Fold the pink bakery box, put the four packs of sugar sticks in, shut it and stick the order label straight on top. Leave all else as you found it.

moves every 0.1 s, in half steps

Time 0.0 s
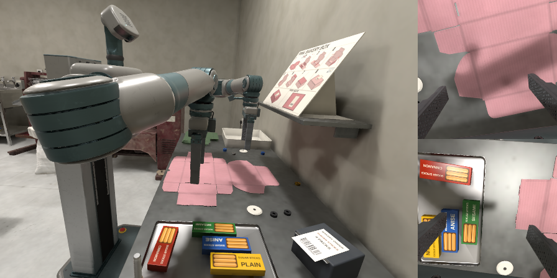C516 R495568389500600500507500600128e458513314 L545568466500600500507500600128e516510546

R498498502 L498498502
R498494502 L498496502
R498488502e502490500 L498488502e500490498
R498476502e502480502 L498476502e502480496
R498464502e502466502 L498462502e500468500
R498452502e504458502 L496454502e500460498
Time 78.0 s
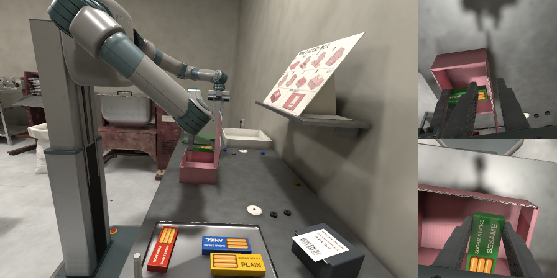C516 R481586494500600499500501600047e487528411 L515556532498591458600502500030e451487616

hold
hold
hold
R498498498
R498498496
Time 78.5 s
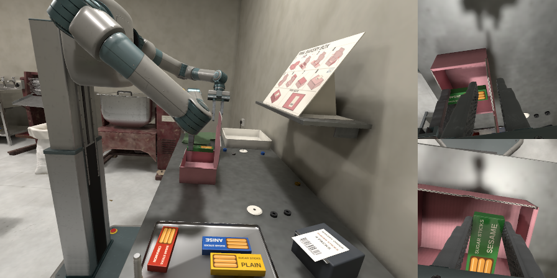C516 R481586495500600499500501600047e487528411 L515556532498591458600502500030e451487616

hold
R498498496
hold
hold
R500536496
R502574494502502498500
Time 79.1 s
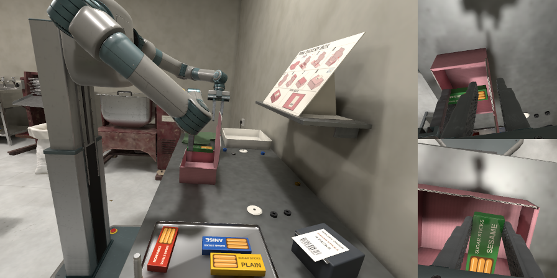C516 R481588494500600499500501600047e486529410 L515556532498591458600502500030e451487616

R502604494
R500608496
R498592496e476528499
R498568498
R500536498
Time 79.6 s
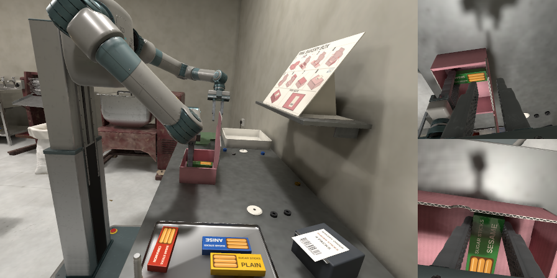C516 R482610494500600500501500600047e480537409 L515556532498591458600502500030e451487616

hold
hold
hold
hold
R498498498500500500510
R498498500500500500509
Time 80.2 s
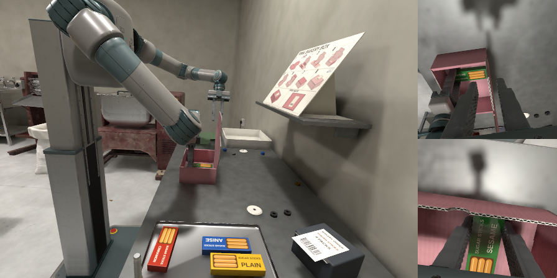C516 R482612494500600500501500600051e479537409 L515556532498591458600502500030e451487616

hold
hold
R498476498
R498440498
R500404494
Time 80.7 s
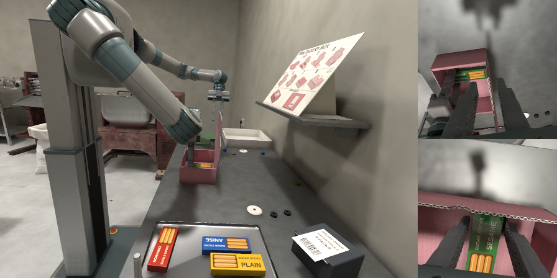C516 R482610494500600500501500600056e480536409 L515556532498591458600502500030e451487616

R502384484e538458491
R505388460
R510406428
R513438398
R518468378
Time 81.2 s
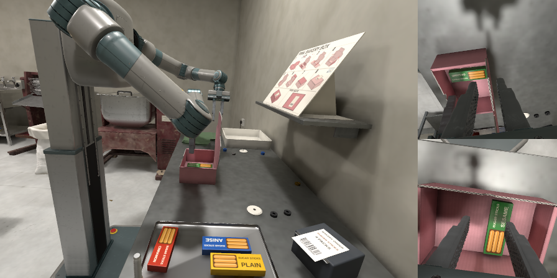C516 R484586483501600501501499600056e487528398 L515556532498591458600502500030e451487616

R518490368e494474374
R520496367
R520498367
R520498367
R518500366500498500500
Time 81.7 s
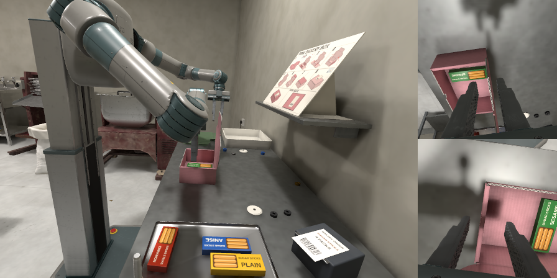C516 R488584453500600501501499600056e483522368 L515556532498591458600502500030e451487616

R520500369
R520500369e455448383
R520498369e451446390
R520498367e445444394
R518498368
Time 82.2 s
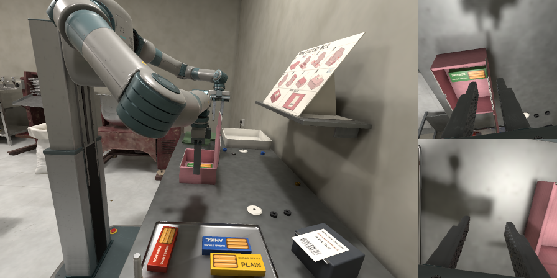C516 R493584426500600501500499600056e471511341 L515556532498591458600502500030e451487616

R518498368498500500500
R518498368
R520500369
R520500369
R520498369500498500500
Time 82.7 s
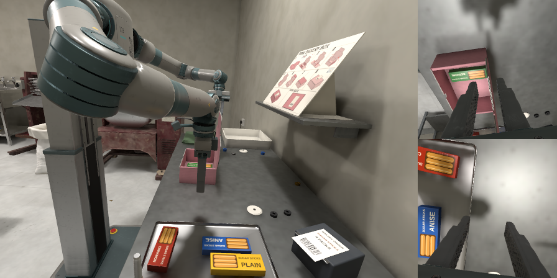C516 R498585393500600500499500600056e455499321 L515556532498591458600502500030e451487616

R520500369
R520514373e451456461
R517538384e463472473
R513562410
R508580444
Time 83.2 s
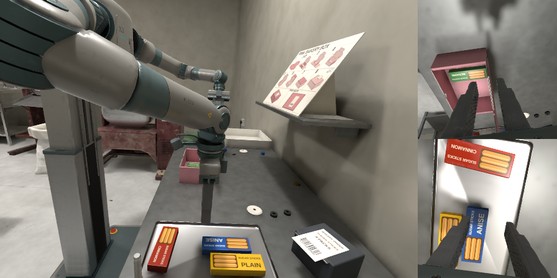C516 R502589367500600501499499600056e444491313 L514556532498591458600502500030e451487616

R503570472
R498542490
hold
hold
R498496502
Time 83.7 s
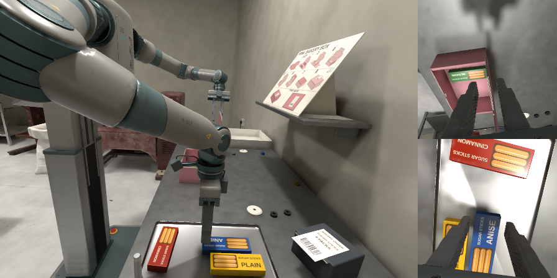C516 R503600362500600500499500600056e444494314 L515556532498591458600502500030e451487616

hold
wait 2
R500498502
R500496504
hold
hold
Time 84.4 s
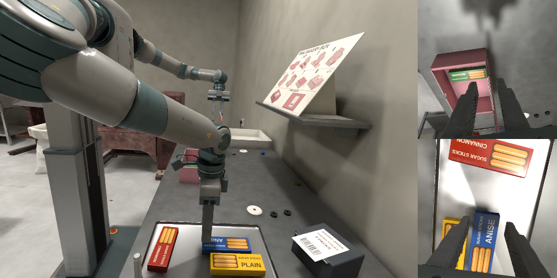C516 R503600363500600500499500600056e444494314 L515556532498591458600502500030e451487616

hold
R498528498
R498558498498498500500
R498572498
R498562500
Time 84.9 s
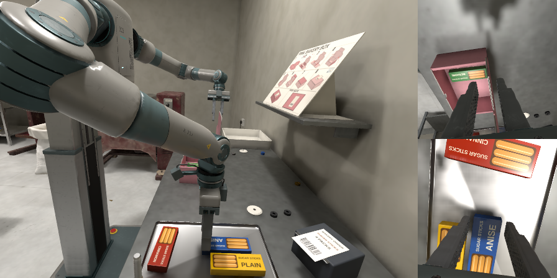C516 R503608362500600500498500600056e446498316 L515556532498591458600502500030e451487616

R498538500
hold
hold
hold
hold
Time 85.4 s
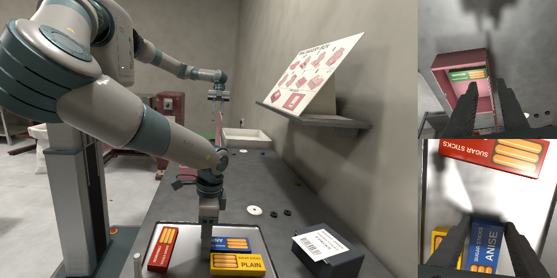C516 R503613362500600499498501600056e446501317 L515556532498591458600502500030e451487616

R498498500500500500495
hold
R498498500500500500495
hold
R500498500500500500495
hold
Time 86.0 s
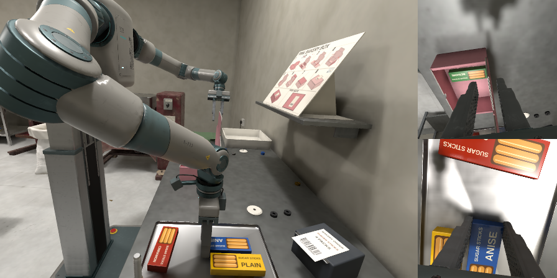C516 R503613362500600500498500600047e446501317 L515556532498591458600502500030e451487616

R500492500
R498460500
R498420502
R494390510
R487380526e495448480
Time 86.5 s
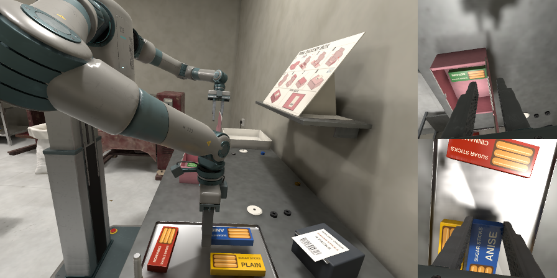C516 R504604362500600499498501600047e445496314 L515556532498591458600502500030e451487616

R476394553e504462490
R468414579
R459448605
R454474617
R450490623
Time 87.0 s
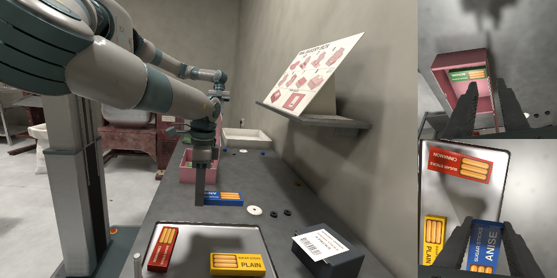C516 R496585381500600499498501600047e448493315 L515556532498591458600502500030e451487616

R448496623502502500500
R448498623e556554556
R450498623
R454498625
R458500627
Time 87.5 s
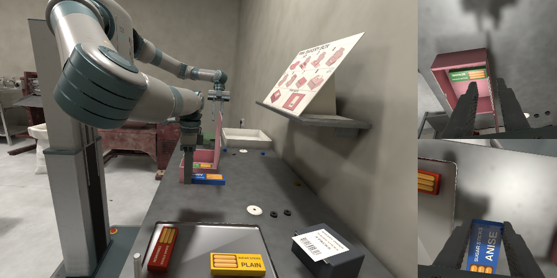C516 R485584409500600500499500600047e460506329 L515556532498591458600502500030e451487616

R462500627
R468500627e565564610
R474500629e563558618
R480500629e558552626
R488502630e552548632
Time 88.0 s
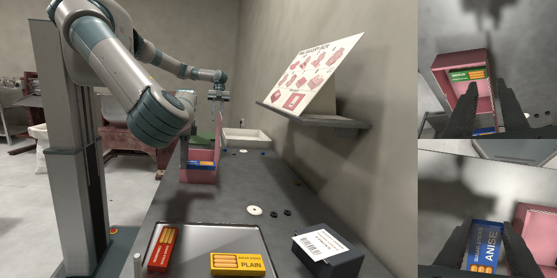C516 R479585438500600500499500600047e475521354 L515556532498591458600502500030e451487616

R492502630502502500500e544542633
R498502630e540532633
R502502628
R503502616
R503500598
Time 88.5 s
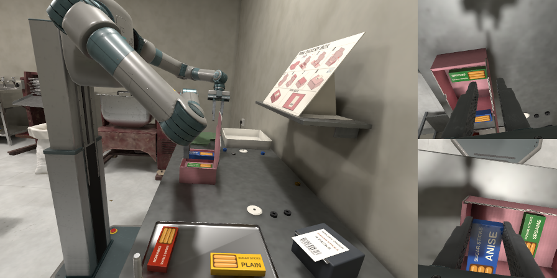C516 R479586468499600500500500600047e483529384 L515556532498591458600502500030e451487616

R500500562
hold
hold
hold
hold
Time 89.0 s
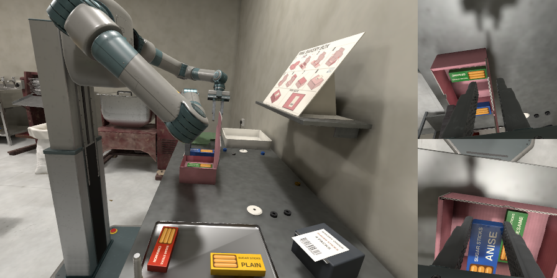C516 R479586476500600500500500600047e484530392 L515556532498591458600502500030e451487616

hold
hold
hold
R498498496
hold
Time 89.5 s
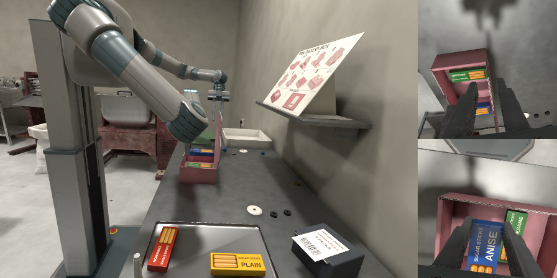C516 R479586476500600500500500600047e484530392 L515556532498591458600502500030e451487616

hold
hold
hold
R500536498498502498500
R500576498
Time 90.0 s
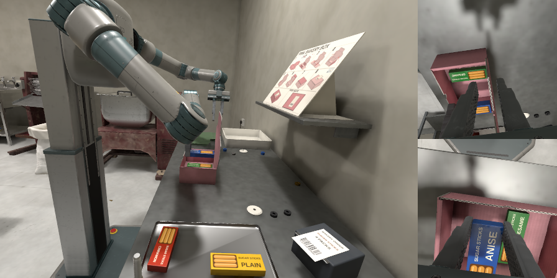C516 R479590476500600500500500600047e484531392 L515556532498591458600502500030e451487616

R500608498
R500614498e468532497
R498598496
R498572496
R498538498
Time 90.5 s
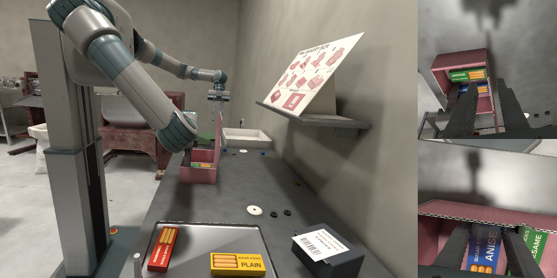C516 R479612476500600499501501600047e477538391 L515556532498591458600502500030e451487616

hold
hold
hold
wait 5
R500496498500500500510
R500496498500500500509
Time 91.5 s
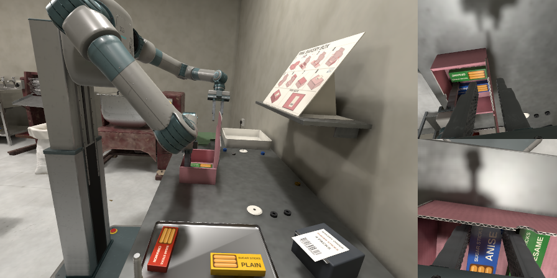C516 R479613476500600499501501600054e476538391 L515556532498591458600502500030e451487616

hold
hold
R498480498
R498446498
R498410496500498500500
